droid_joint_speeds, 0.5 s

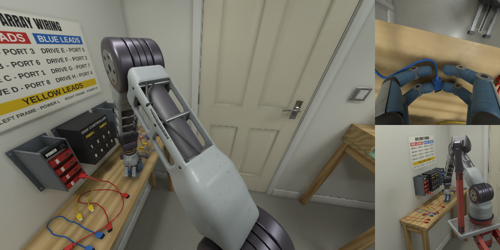R joints -2 44 105 6 29 -146, 836 33 821, 4 5 -100, -80 60 0, 18, tips 18 -17 130, 18 17 131, -18 15 130, -18 -15 130. Torso joints 419. Base. Camera 276 132 1414, 65 -56 -51, -65 -76 0

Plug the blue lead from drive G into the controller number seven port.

[-0.07, -0.01, -0.11, -0.30, 0.26, 0.32, 0.85, 0.000, 0.000, 0.000, 0.000, 0.000, 0.000, 0.000, 0.003, -0.001, 0.000, -0.002, 0.002, 0.000, 0.000, 0.000, 0.000]
